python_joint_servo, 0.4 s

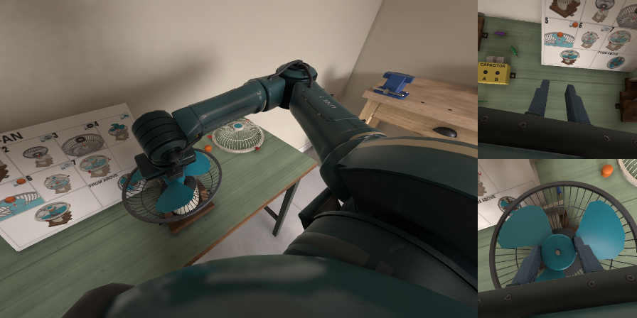R joints 95 34 -93 125 -119 91 96, 441 -96 180, 52 -5 -85, -9 -100 0, 53. L joints 77 69 -56 119 -105 86 38, 483 296 267, 54 -8 -84, -14 -99 0, 27. Torso joints 373. Base. Head -38 43. Camera 93 -51 506, 57 -45 -69, -62 -78 0
right.servo_j([1.657, 0.593, -1.628, 2.183, -2.069, 1.587, 1.681])
right.gripper.move(0.053)
left.servo_j([1.336, 1.202, -0.972, 2.076, -1.831, 1.495, 0.670])
left.gripper.move(0.027)
torso.move(0.373)
base.move(0.000, 0.000, 0.000)
head.move(-0.672, 0.758)

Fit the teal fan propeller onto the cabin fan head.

right.servo_j([1.635, 0.592, -1.644, 2.180, -2.102, 1.575, 1.688])
right.gripper.move(0.039)
left.servo_j([1.336, 1.201, -0.972, 2.074, -1.831, 1.495, 0.669])
head.move(-0.669, 0.756)
